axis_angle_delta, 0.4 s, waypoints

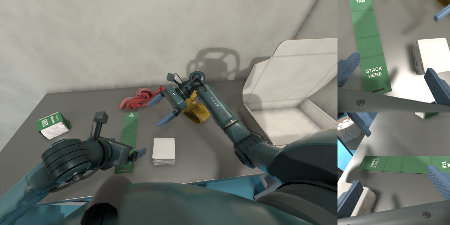R 483 -100 915, -8 87 -48, 100 8 -2, 110. L 371 27 913, 48 -40 -78, -62 -78 2, 110. Base. Camera 106 -26 1315, 65 -23 -72, -33 -94 0

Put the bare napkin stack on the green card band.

right position: 1.9 0.0 0.1; rotation: 0.79 -0.07 0.60 5.1
left position: -2.1 -12.0 -0.9; rotation: 0.17 0.15 0.97 18.9
base: 0.0 0.0 0.0
